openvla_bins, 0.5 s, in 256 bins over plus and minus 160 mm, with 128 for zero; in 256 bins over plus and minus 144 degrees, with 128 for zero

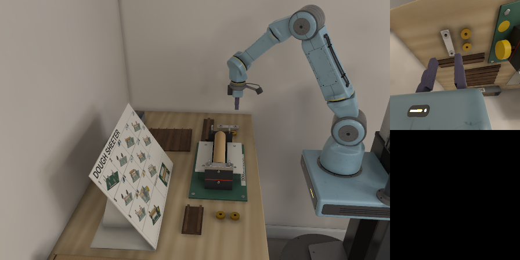R 183 -103 1482, 1 87 50, -9 50 -86, 34. Base. Camera 783, -1 -87 -50

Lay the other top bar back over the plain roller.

129 176 162 128 128 128 121 128 128 128
